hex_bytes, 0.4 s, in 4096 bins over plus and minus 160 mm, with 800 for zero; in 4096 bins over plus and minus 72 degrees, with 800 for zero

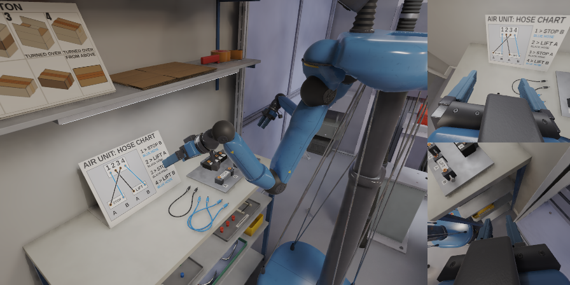R 332 693 1620, -56 77 -31, -48 0 88, 32. L -135 474 790, -75 61 25, 49 26 83, 94. Base. Camera 810, 0 45 89, 100 0 0

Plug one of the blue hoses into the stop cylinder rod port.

800800800800800800A868008008008008008000007C86877FF
